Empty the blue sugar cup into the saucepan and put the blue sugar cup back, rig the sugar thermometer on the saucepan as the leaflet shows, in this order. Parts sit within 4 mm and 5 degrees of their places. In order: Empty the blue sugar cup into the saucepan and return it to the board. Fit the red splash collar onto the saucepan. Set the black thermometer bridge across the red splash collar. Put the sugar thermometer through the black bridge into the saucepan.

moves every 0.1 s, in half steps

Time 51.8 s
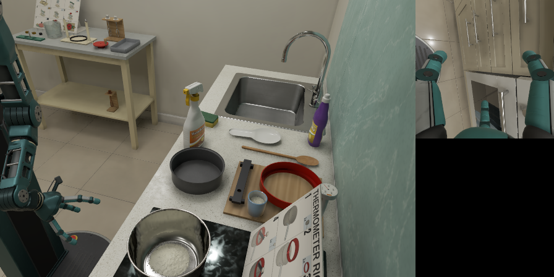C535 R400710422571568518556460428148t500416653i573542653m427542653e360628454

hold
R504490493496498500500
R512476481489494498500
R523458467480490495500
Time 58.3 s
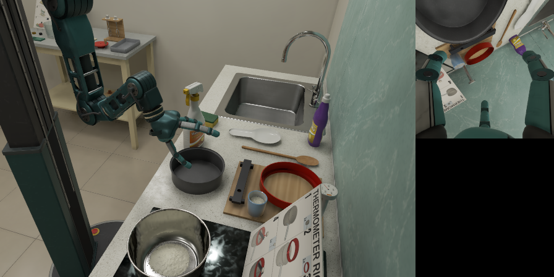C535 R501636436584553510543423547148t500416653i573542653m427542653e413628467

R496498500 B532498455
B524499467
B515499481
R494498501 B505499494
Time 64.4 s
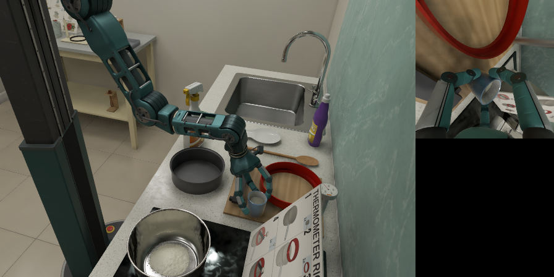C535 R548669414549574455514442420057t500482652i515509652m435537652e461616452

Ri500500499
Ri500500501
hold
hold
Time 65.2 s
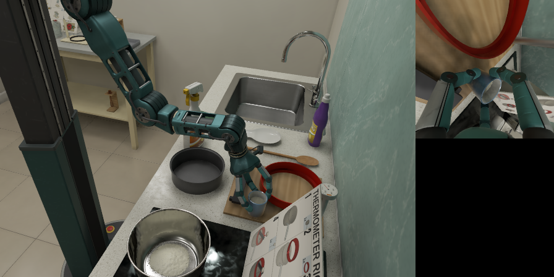C535 R547669415549575455514442420046t500482652i516510653m451528654e461617452

Ri499499498m520488498
Ri497498497m520488498
Ri496498497
Rt500502500i494497497
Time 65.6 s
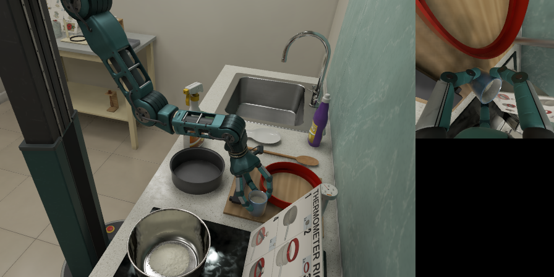C535 R548669415549574455514442420045t500482652i517510652m452528654e461617452

Ri493496497
Rt500503500i491495497
hold
hold
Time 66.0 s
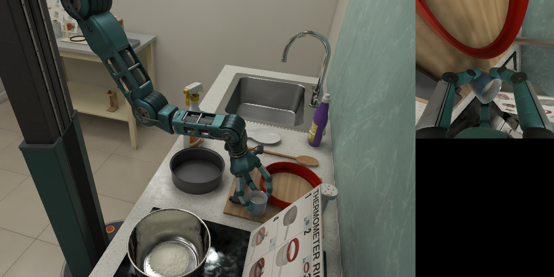C535 R548669415549575455514442420045t500482653i516509653m452528654e461617452

hold
hold
hold
R500482500
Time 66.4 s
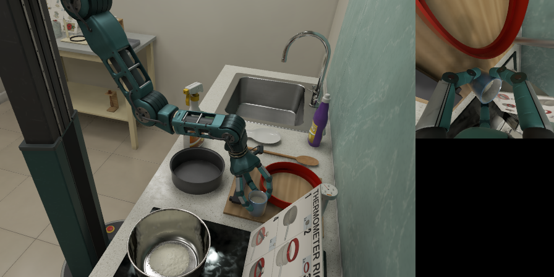C535 R547669415549575455514442420045t500482653i516509653m452528654e461617452

R498464499501502498500
R493450489504506493500
R483446478510512492500
R472446462517520487500
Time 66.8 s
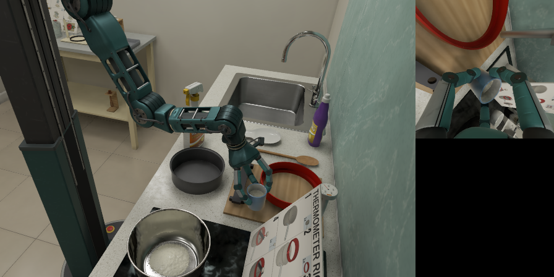C535 R545658411550575456506446416045t500482653i516509653m452528654e459617451

R461450448523526481500
R449450438525530478500
R439450435525532478500
R436450435524530480500
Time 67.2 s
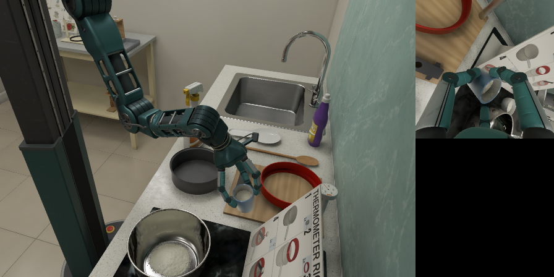C535 R533647398552575459478465409045t500482653i516509653m452528654e452619445

R435452437524530480500
R434452439521530480500
R433454438520530482500
R430458438520530482500
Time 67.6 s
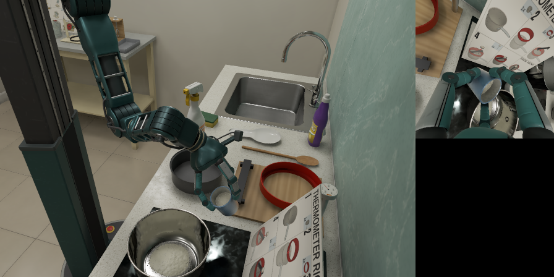C535 R519637384554574460454486412045t500482653i516509653m452528654e444620440

R429464440519530484500
R432480447518528485500
R438494452516524486500
R454506467512518491500
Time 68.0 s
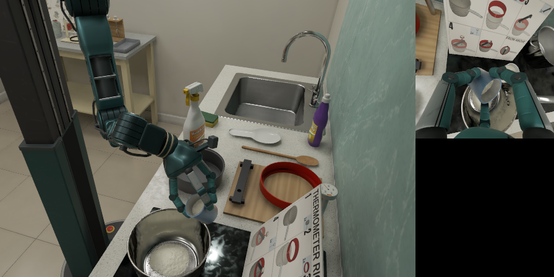C535 R504633373554574459437503423045t500482653i516509653m452528654e437620436

R470510479508512495500
R487506490
R497502498500502500500
hold
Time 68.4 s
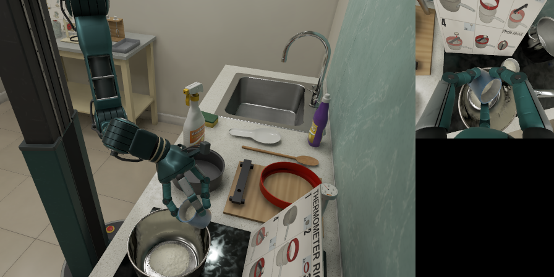C535 R502635371553574459434506425045t500482654i516509653m452528654e435621436

hold
hold
hold
R498498499503502495500
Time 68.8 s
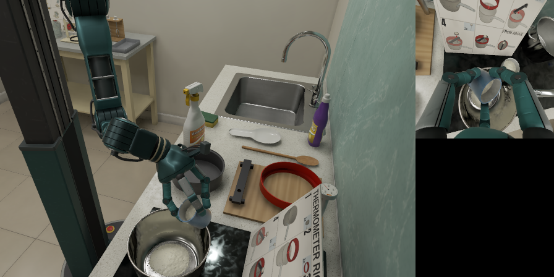C535 R502635371554574459434506425045t500482654i516509653m452528654e435621436

R496498495510504487500
R493498493517504480500
R492496490518506474500
R488496488519506472500
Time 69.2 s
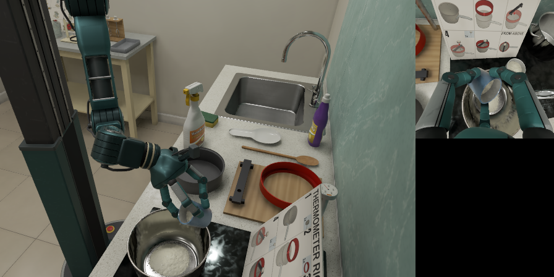C535 R500634369564569466434527430045t500482654i516509653m452528654e432621436

R487498490519506472500
R487500490519508472500
R487502490521508470500
R486502492519506472500
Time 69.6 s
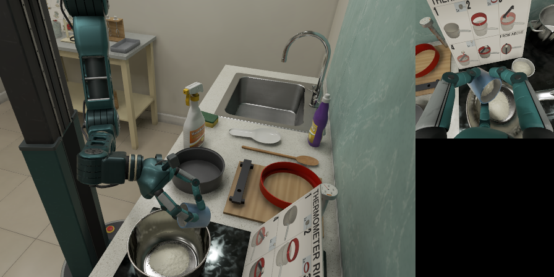C535 R498634367576558472439551439045t500482654i516509653m452528654e429622436

R486502492518506474500
R486502492517506473500
R486502492514506473500
R486500492513508475500
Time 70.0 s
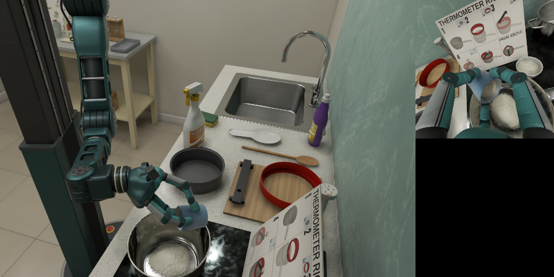C535 R495634365586545475449569449045t500482654i516509653m452528654e426622436

R488500493515508476500
R487502494516508474500
R487502494515508476500
R489502495513506475500
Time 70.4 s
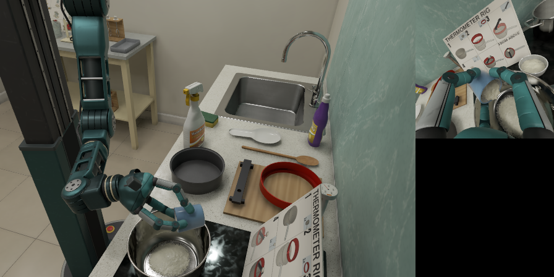C535 R493634364591531474460583461045t500482654i516509653m452528654e425622437

R489504495513506475500
R487504494513508475500
R485502493513508475500
R485500493514506473500
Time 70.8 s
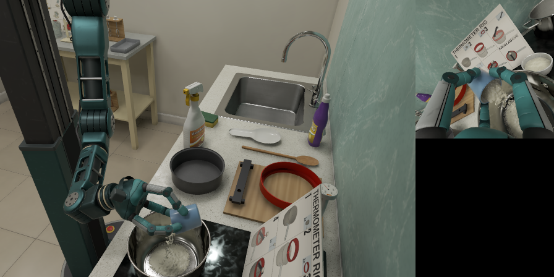C535 R490634362594515471476593472045t500482653i516509653m452528654e424622437

R486500496514506473500
R486500496513508475500
R486502496513508475500
R486502496511506474500
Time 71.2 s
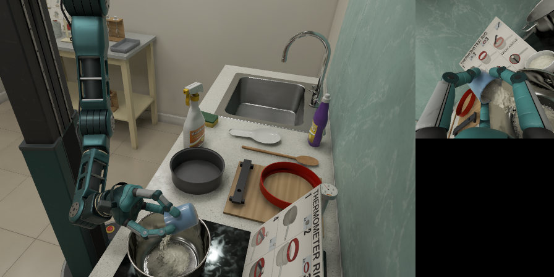C535 R487634361594500467494598482045t500482653i516509653m452528654e424622436

R488502497510506476500
R489502498508504479500
R491502499507502485500
hold
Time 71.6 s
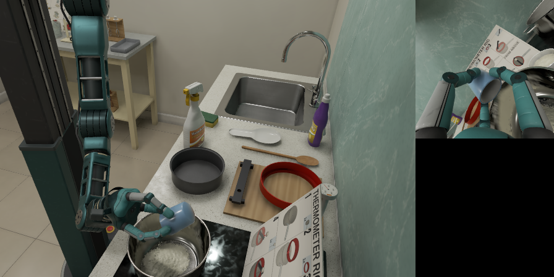C535 R484634360593489464507599488045t500482653i516509653m452528654e425621433

R500500500501500498500
hold
hold
hold
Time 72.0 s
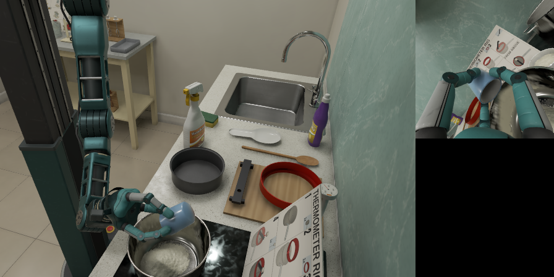C535 R484634360593489464507599488045t500482653i516509653m452528654e425621433

hold
hold
hold
hold
hold
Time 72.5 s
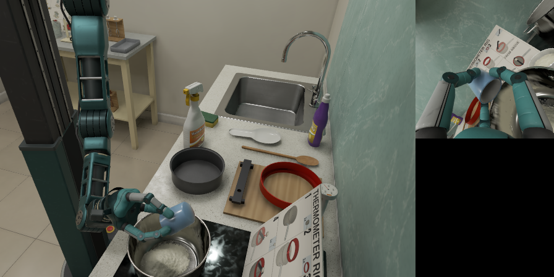C535 R484634360593489464507599488045t500482653i516509653m452528654e425621433

R503498502496500507500
R508496502493498515500
R512496503490494524500
R518496504486492534500
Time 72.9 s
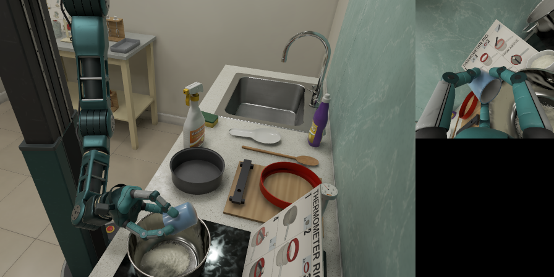C535 R487634361594500467494598482045t500482653i516509653m452528654e424622435

R524496507481490542500
R528496512476486546500
R533494515473484547500
R537490520470484545500
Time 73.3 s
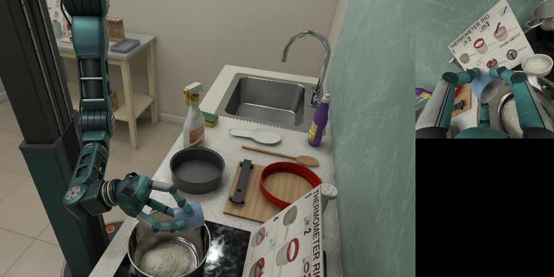C535 R493634364592528474464585462045t500482653i516509653m452528654e424622437

R548488529468480541500
R559490538467476538500
R563496546464474536500
R566502550463472534500
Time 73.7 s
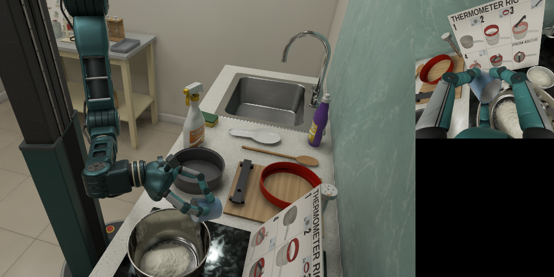C535 R506633373585548480452558434045t500482653i516509653m452528654e429622436

R567510551464470532500
R566516552464470532500
R564524553463472534500
R563530555463472534500
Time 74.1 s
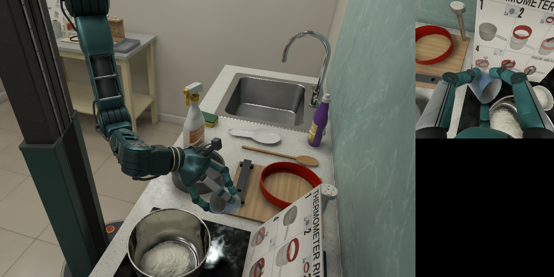C535 R520638384575563481458524412045t500482654i516509653m452528654e437620436

R562536557463472534500
R560538558463474534500
R559540557461474533500
R555542555461474533500
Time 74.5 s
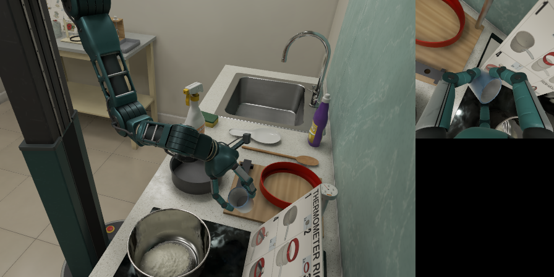C535 R533647397562574475475488404045t500482654i516509653m452528654e447619439

R551542555461474533500
R548542555462474531500
R542542554463474529500
R536538548464474527500
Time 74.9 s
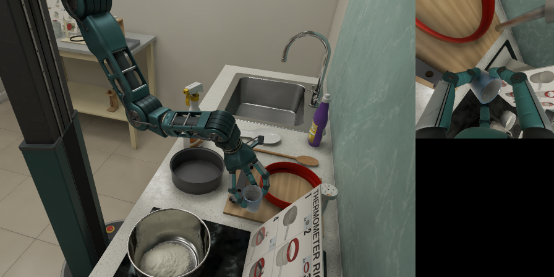C535 R543657408550579463501457410045t500482654i516509653m452528654e458616445

R528536538470478522500
R522534530479484515500
R511534516488490509500
R503534507
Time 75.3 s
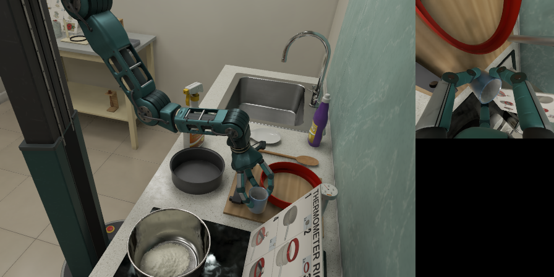C535 R547665413546578457516446418045t500482654i516509653m452528654e463615450

R499530502
R497524501
R498514499500500500500
R500504500
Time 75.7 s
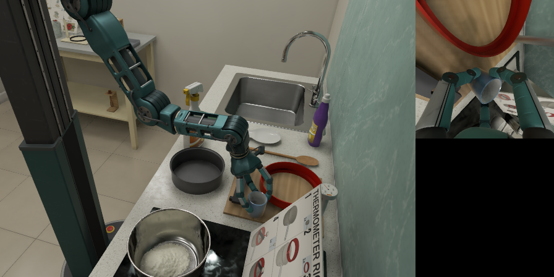C535 R547669413546578457515446418045t500482653i516509653m452528654e463615450

hold
hold
Rt500490500i506504500m491505500
Rt500486498i510506499m484509498
Rt500488497m480512496
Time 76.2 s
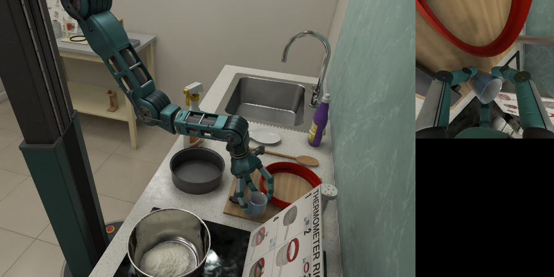C535 R547669414546578457516446418064t500471652i522513652m442533654e463615450

Rt500494499i506503500m485509497
Rt500502501i500500501m494503499
Rt500505502i497498501m501500501
Rt500505501i497498500m503498501
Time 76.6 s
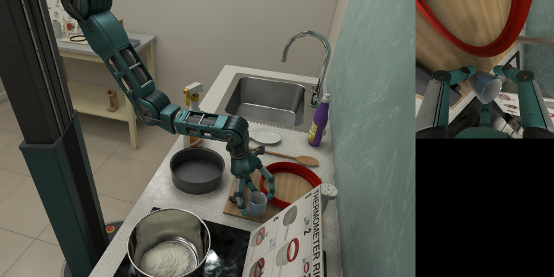C535 R547669414546578457515446417071t500472653i524514653m433539652e463615450

Rt500503500
hold
hold
R496482507
R492464516
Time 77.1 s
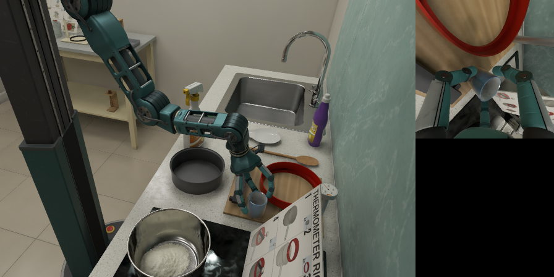C535 R547666415546578457515446417068t500474653i523513653m435538652e462615450

R492452521500502500500
R494450522500504500500
R503456518506512499500
R513464513510524499500
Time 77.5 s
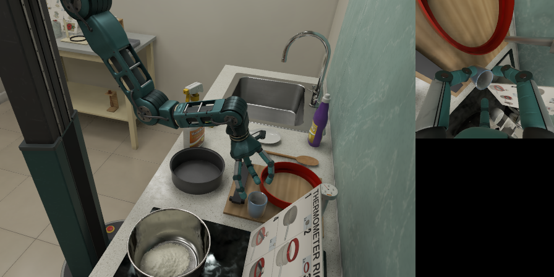C535 R546656419544579456509448415068t500474653i523513653m435538652e462616452

R523466512514536499500
R529466513519544500500
R533464515524550499500
R536462518524552499500
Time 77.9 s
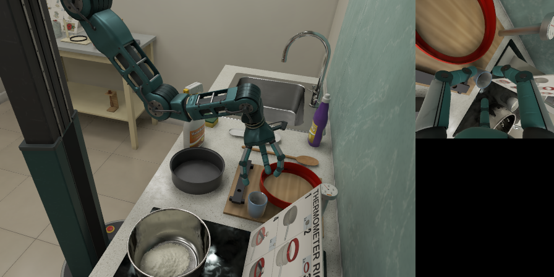C535 R552649422528585456478462410068t500474653i523513653m435538652e470611452

R538460519524552499500
R540460520524552499500
R540462520525552497500
R541462521525552497500
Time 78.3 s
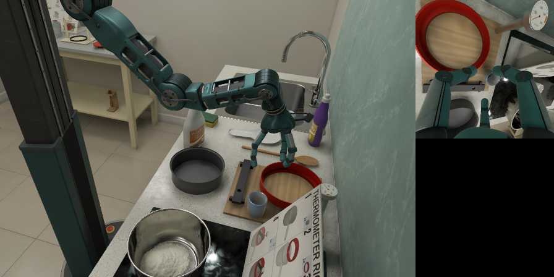C535 R561641426514593465443478421068t500474653i523513653m435538652e481601451

R540462520525552497500
R538460519525552497500
R536462518524552499500
R533466515525550497500
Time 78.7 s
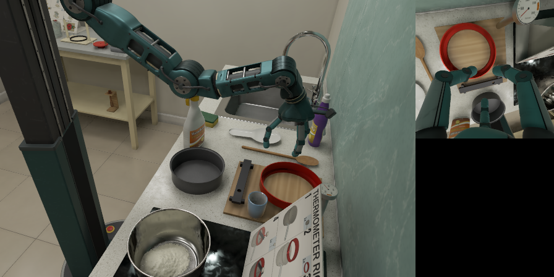C535 R569632431504598480416492446068t500474653i523513653m435538652e489590450

R530470516525548497500
R525474513524544499500
R522480511520536498500
R517492506515526498500
